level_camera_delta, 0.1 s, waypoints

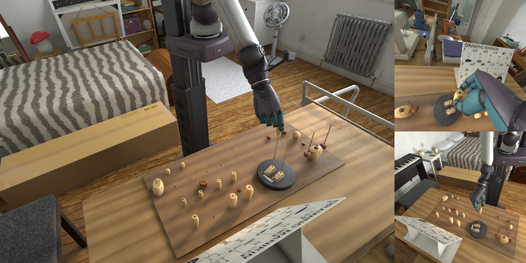R 225 475 570, 36 93 -1, -4 0 -100, 7, tips 15 31 124, 15 62 125, 7 45 63, -10 43 56, -22 42 50. Base. Camera 721, -5 64 76, 100 8 0

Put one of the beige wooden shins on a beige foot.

R500506500499500499493t501510497i501490497m500499501r500500500l501499501 B500500500
